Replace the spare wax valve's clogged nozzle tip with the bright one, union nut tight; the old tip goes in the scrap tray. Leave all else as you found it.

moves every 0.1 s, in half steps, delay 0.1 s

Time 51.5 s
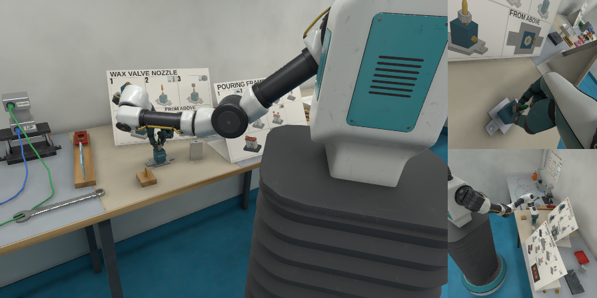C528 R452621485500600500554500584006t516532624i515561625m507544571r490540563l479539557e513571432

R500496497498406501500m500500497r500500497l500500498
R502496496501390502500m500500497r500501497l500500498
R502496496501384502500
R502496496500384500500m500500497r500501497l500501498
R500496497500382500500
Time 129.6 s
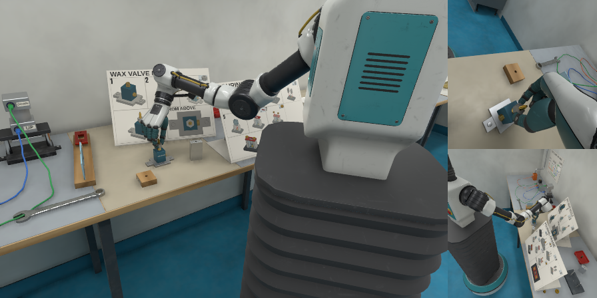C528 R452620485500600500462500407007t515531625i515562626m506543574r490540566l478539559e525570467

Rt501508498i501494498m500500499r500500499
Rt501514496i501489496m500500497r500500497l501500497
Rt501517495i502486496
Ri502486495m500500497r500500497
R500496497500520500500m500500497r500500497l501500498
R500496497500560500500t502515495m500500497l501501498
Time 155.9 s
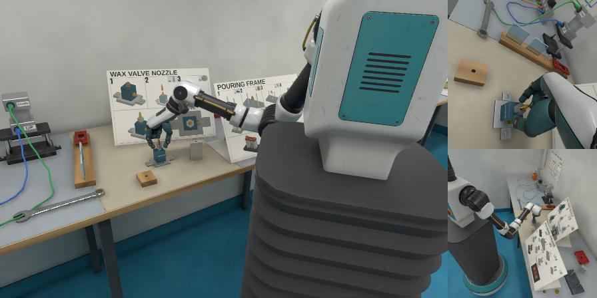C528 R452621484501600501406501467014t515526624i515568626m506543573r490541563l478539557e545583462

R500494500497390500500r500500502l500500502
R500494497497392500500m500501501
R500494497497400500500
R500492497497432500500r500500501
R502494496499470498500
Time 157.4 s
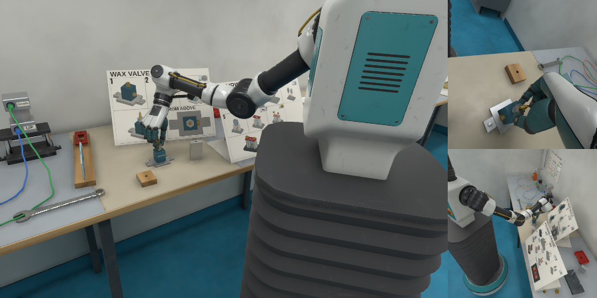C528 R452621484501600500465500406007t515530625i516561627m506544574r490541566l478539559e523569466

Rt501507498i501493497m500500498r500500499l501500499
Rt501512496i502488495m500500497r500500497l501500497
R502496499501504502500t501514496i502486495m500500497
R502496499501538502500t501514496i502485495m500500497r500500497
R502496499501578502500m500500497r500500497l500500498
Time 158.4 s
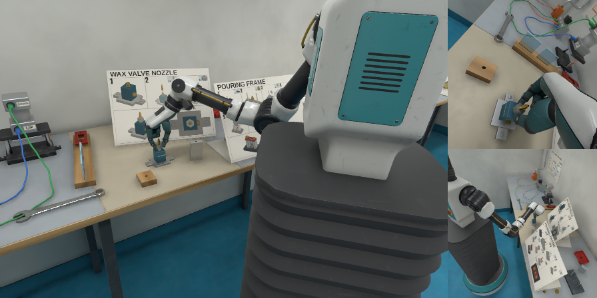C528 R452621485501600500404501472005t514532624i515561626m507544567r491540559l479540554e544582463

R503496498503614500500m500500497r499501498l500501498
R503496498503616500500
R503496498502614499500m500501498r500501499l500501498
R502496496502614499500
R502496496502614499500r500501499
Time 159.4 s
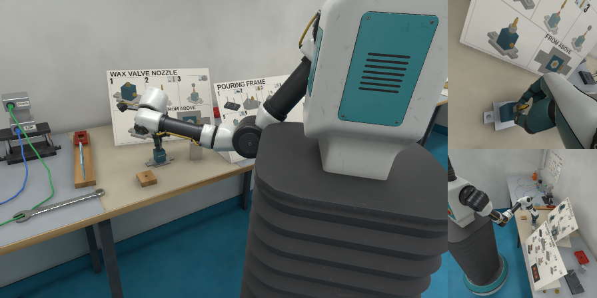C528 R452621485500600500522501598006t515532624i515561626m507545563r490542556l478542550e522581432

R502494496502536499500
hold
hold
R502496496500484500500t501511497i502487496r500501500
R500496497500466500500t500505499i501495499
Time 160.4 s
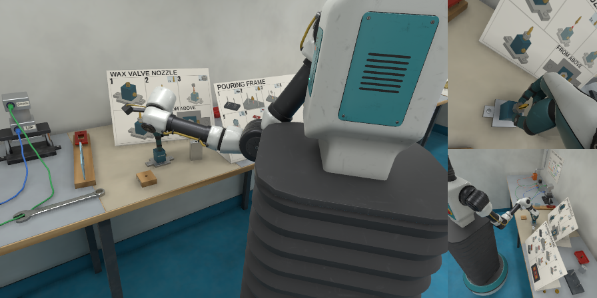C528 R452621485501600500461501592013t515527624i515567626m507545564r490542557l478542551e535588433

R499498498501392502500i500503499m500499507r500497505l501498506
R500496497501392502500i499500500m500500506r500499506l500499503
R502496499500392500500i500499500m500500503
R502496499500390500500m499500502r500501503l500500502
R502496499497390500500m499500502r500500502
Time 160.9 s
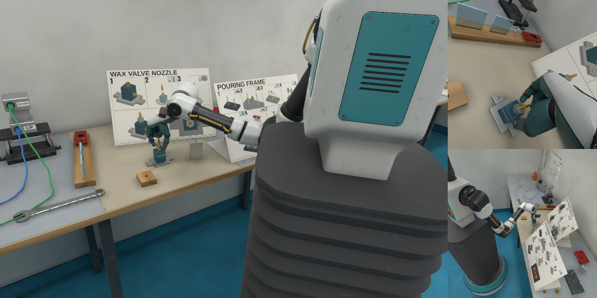C528 R452621485501600501403500523016t515525624i515569625m507544571r490540565l478540556e547589450

R500496497497390500500i500499500
R500496500497392500500m500500502l500500502
R500498500497392500500m500500502
R500496500497392500500
R500494497497392500500l501499501
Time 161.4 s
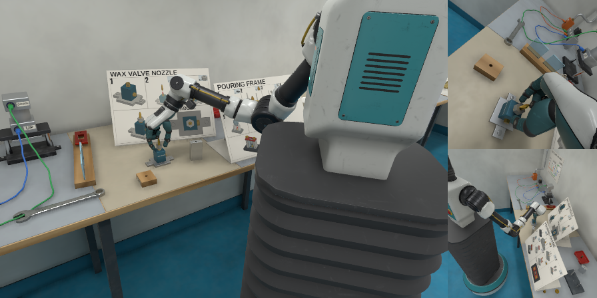C528 R452622485500600501425501434016t515525624i515569625m506543574r490540566l478540559e538578466

R500494497499398498500
R502494496499432498500
R504494495499470498500
hold
R503494498500500500500
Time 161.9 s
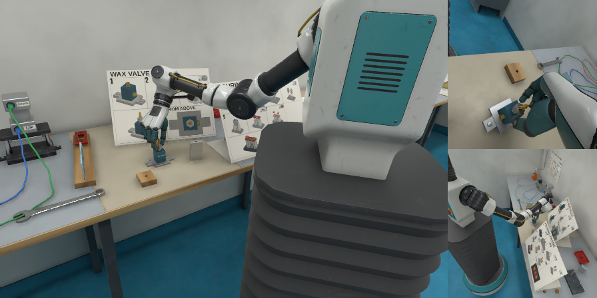C528 R452621484500600500465500406016t515525624i515569625m506543574r490540566l479539560e524569466

R502494499
Rt500505500i500495500
hold
Ri500495500
Rt499504500i500495500
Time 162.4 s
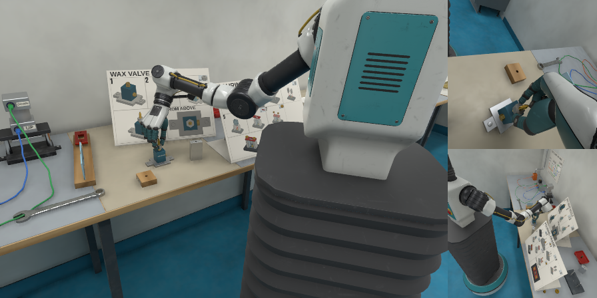C528 R452621485500600500464500407009t515529624i515564625m506544574r490540566l479539560e524569466

Ri500495500
Rt500499500i501495500
Rt501504499i501496499
Rt501510497i501491497m500500497r500501498l500500498
Rt502515496i502487495r500500497
Ri502487495m500500497l501500497
R502496499500522500500t501515495i502486495m500500497r500500497
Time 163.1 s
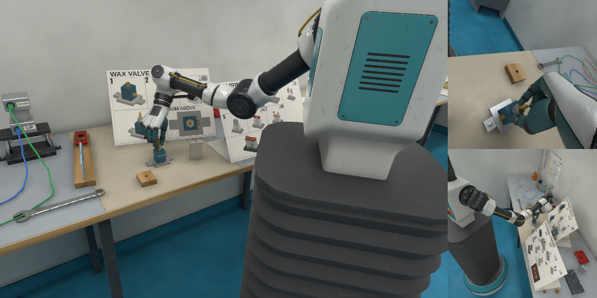C528 R452621484500600500464500407006t515531624i516560625m506544572r490540564l479539558e524569466

R502498499500562500500t501515496m500500497r500500497l501501497
R503498498501596502500m500500497r500500497
R503496498501608502500
R503498498500612500500m500500497r500500497l500500498
R500498497500614500500
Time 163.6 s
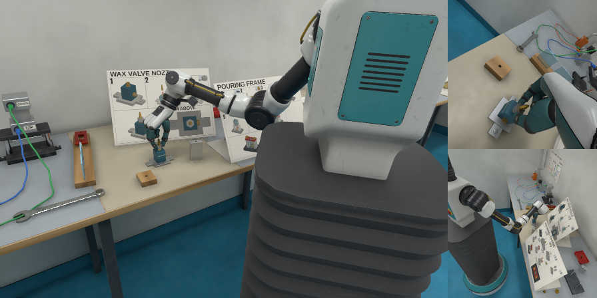C528 R452621485501600500415501447005t514532624i515561625m506544568r491540560l479540555e543581464

R500498497501616502500
R500498497501614502500t503513496m500500497r499501498l500501498
R500498497501614502500
R502498499502614499500
R502498496502614499500m500501498r500502499l500501499
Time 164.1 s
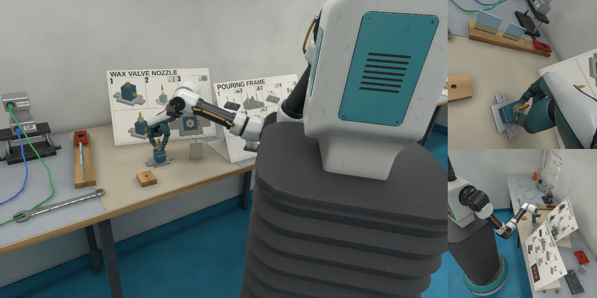C528 R452621485500600499409500542005t515532624i515561625m506544564r490541557l479541552e545590444

R502498496502614499500
R502498496502614499500
R500498497502614499500
R500498497500614497500
R499498496500612497500
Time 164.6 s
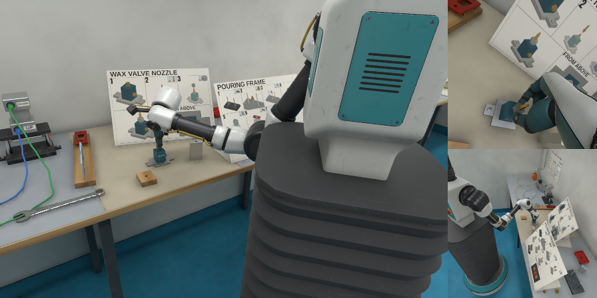C528 R452621485499600499485500599006t516532624i515561625m506545562r490542556l478542551e528585432

R502496496502594496500
R502496496502552496500
R502496496500518497500
hold
R502496496500500500500
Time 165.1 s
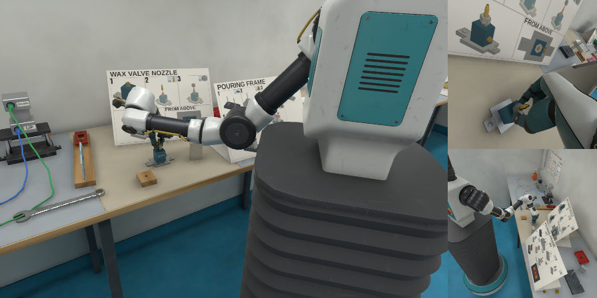C528 R452621485500600500537500593006t516532624i515561625m506545562r490542556l478542551e518578432

R500496497500498500500t501511497i502488497
R500496497500488500500t500504499i501495499
R502496496500470500500t500499500i500501500
R503496498500438500500t500497500i500503499
R502498499500408500500t500495500i500504499
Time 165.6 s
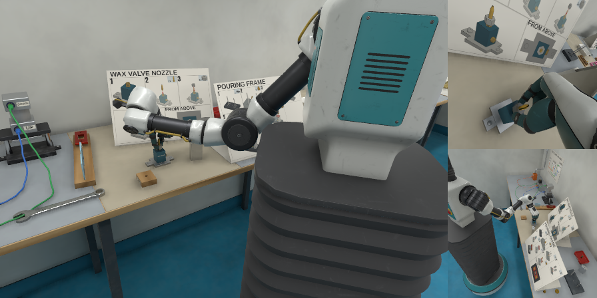C528 R452621485500600500528500596007t516531624i515562626m506545562r490542556l478542551e520579432

R502496499500390500500t499494500i499505500m500500502r500498503l501498502
R502496499501384502500t499496500m500499507r500498506l500498505
R502496499501386502500i500502500m500499505r500498506l501498505
R502498499500386500500m500499507r500500503l500499503
R500496497498386501500m500500505r500500502l500500502
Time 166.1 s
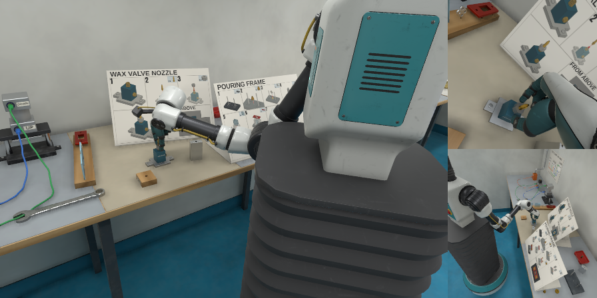C528 R452621485501600500434500575016t515525624i515569625m506544568r490540562l479539556e542590439

R500496497498386501500m500500505r500500502l500500502
R500496497498384501500
R499494498498392501500m500500502r500500502l500500502
R500494500498426501500r500500502
R502494499498468501500
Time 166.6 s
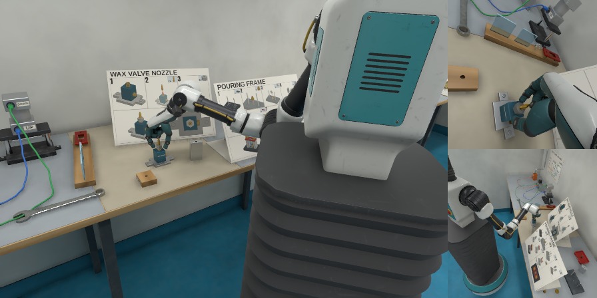C528 R452621485500600501401500489016t515525624i515568625m506544573r490540565l478539558e547585459

Rl501500501
hold
hold
Rt500505500i500496500
hold
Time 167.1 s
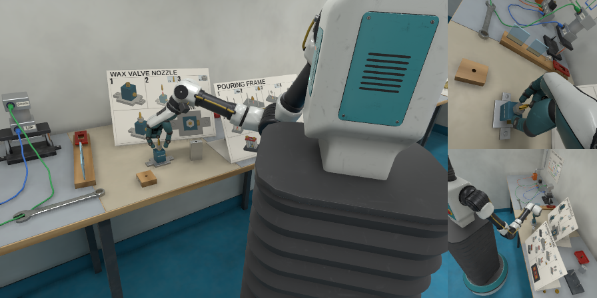C528 R452621485500600500402500483016t515525624i515568625m506544574r490540566l479539560e548585460

Rt500505500i500496500
Rt500504500i500496500
Rt500504500i500496500
Rt500504500i499500500
Rt500504499i500495499
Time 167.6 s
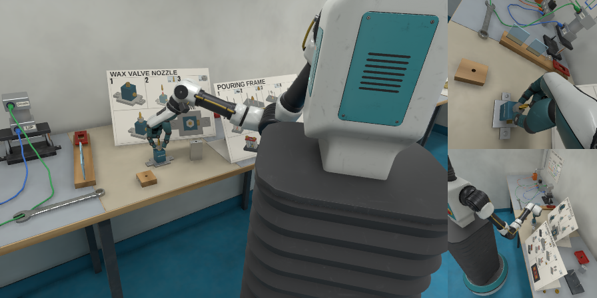C528 R452621485500600500402500483007t515532625i515564626m506544574r490540566l479539560e548585460

Rt502518493i503480493m500500498r500500498l500500498
Rt504531486i507468485m500500497r500500497
Rt505536482i508464481m500500497l501500497
R500496497500512500500i508464481m500500497r500500497
R500496497500538500500m500500497r500500497l501500497
R500496497500558500500t505536482m500500497r500500497
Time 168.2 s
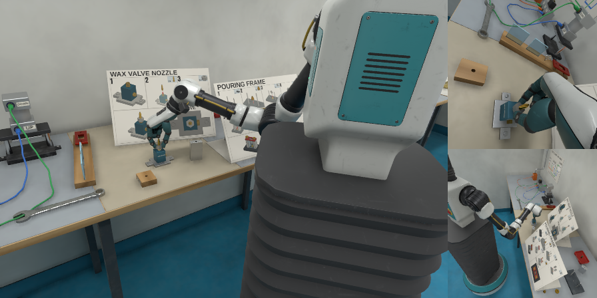C528 R452621485500600500401500488003t515534624i515561625m507544570r490540562l480539556e548586458

R500496497500562500500i507465481m500500497r500500497l500500498
R500496497500558500500m500500497r500500497l500500498
R500496497501558502500
R502496499503558500500m500500497r499501498l500501498
R502496499502558499500
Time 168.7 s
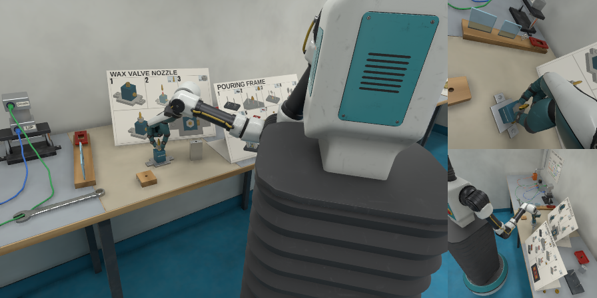C528 R452621484499600500408499539003t512534624i516561625m507544566r491540558l479539553e547590445

R502496499502558499500
R502496499502558499500t510536482m500501498r500501499l500501499
R503496500502556499500
R503496500500556500500t514536481r500502499l500501499
R503496500500548500500
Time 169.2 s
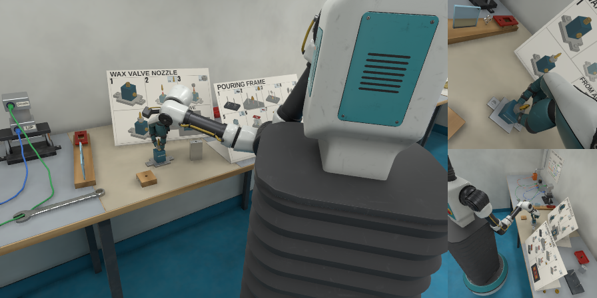C528 R451621484500600500438500578003t509534623i517560625m507545562r490541557l478541551e539589436

R504496499502528499500
hold
Rt517536481
hold
Rt515530487i504471486
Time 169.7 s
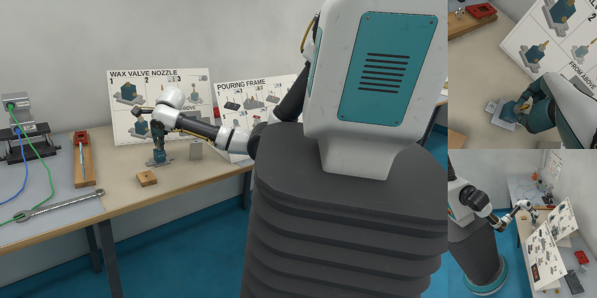C528 R451621484500600500452499588003t508535623i518560625m507545562r490543556l478541551e537589434

Rt505512497i500488496
Rt499499500i500501500
R504496499t500498500i501503500
Rt500496499i501505500
Rt503483500i499515500m500499505r500498503l501498502
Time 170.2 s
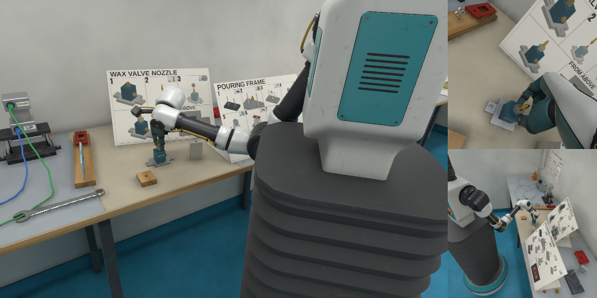C528 R452621485500600501452499588007t508532624i518564625m507545562r490543556l478541551e537589434

Rt505477500i498525499m500499506r500498506l501498505
Rt505482501i498516500m500500506r500498506l500499504
Rt504492501i499506500m499500506r500500503l500499503
Ri499498500m499500505r500500502l500500502
Rm500499504r500500502
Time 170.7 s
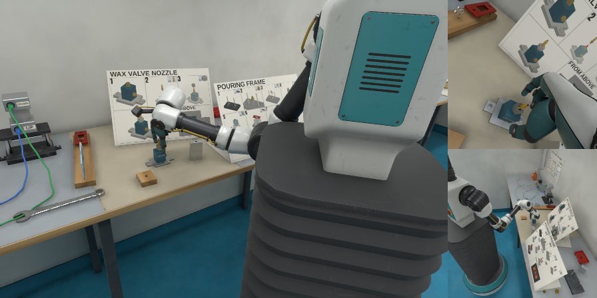C528 R452621485500600500452500588039t514510624i516584625m506544571r490540562l478539556e537589434

Rl500500502
R502494499m500500501r500500502
R502486499m500500501r500500502l500500502
R502474499r500500502l501500502
R502454496
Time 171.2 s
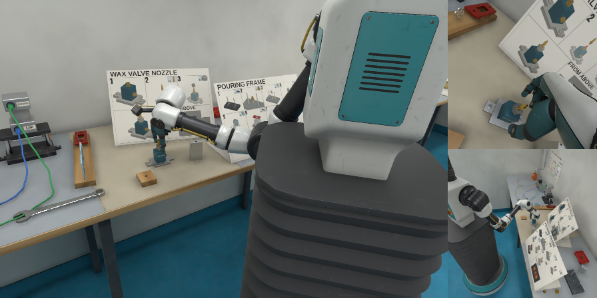C528 R452619485500600500452500588038t515510625i515583625m506543574r490540566l478539559e537589434

R504440495501498502500
R510438493505490507500
R519444489511482512500
R527454486516474516500
R529458482518470519500
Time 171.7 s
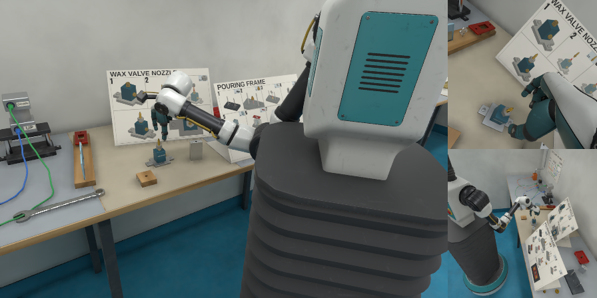C528 R454607484494600505445493583038t515510625i515583625m506543574r490540566l479539560e539589434

R530460484519468521500
R530460484519468521500
R530462484518468519500
R529462482518468519500
R528462485518470519500
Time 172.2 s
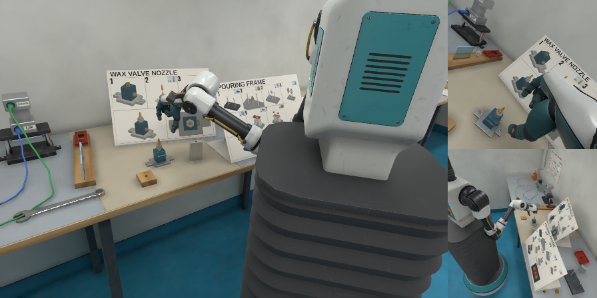C528 R461596480472594518426467559038t515510625i515583625m506543574r490540566l479539560e559594432

R528464485518470519500
R522470487514476517500
R516478491511482512500
R507486495505490507500
hold
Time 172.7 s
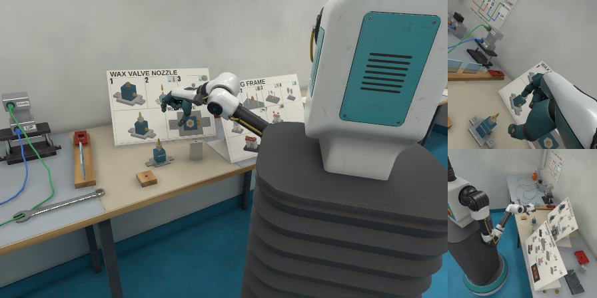C528 R466590478458588522422452540038t515510625i515583625m506543574r490540566l479539560e573594436

R498498497
hold
hold
hold
hold
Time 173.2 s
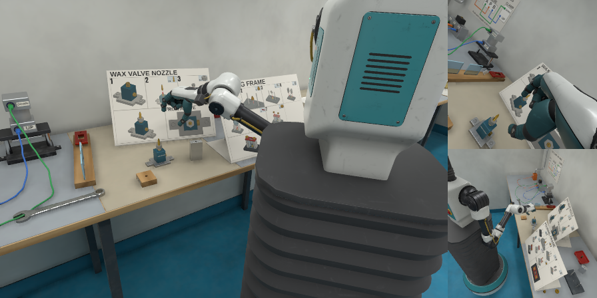C528 R466590478457588522422452540038t515510625i515583625m506543574r490540566l479539560e573594437

hold
hold
hold
hold
hold
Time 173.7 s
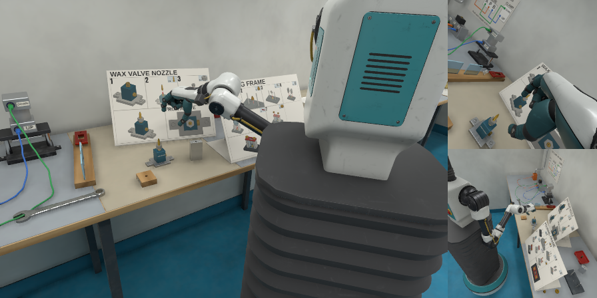C528 R466590478457588522422452540038t515510625i515583625m506543574r490540566l479539560e573594437

done
